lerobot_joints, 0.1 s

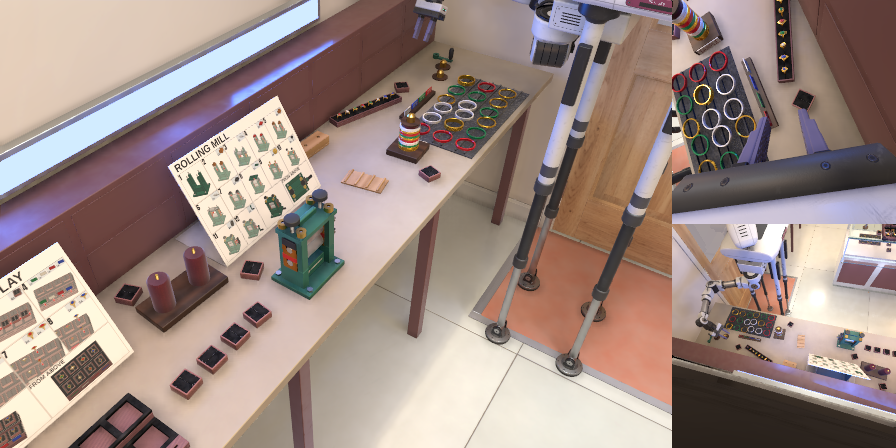R joints 73 92 -83 94 -59 84 -57, 729 -126 203, 2 51 -86, 98 -18 -8, 38. Torso joints 636. Base. Camera -171 1749 1110, 42 -62 -66, -83 -56 0
{"j1.pos": 73.2, "j2.pos": 91.8, "j3.pos": -83.3, "j4.pos": 93.7, "j5.pos": -59.3, "j6.pos": 84.1, "j7.pos": -57.4, "grip.pos": 34, "t1.pos": 635.6, "forward.pos": 0.0, "left.pos": 0.0, "turn_left.pos": 0.0}

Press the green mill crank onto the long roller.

{"j1.pos": 72.2, "j2.pos": 94.5, "j3.pos": -85.7, "j4.pos": 85.8, "j5.pos": -65.0, "j6.pos": 89.1, "j7.pos": -67.2, "grip.pos": 34, "t1.pos": 635.6, "forward.pos": -0.1, "left.pos": 0.2, "turn_left.pos": 0.0}
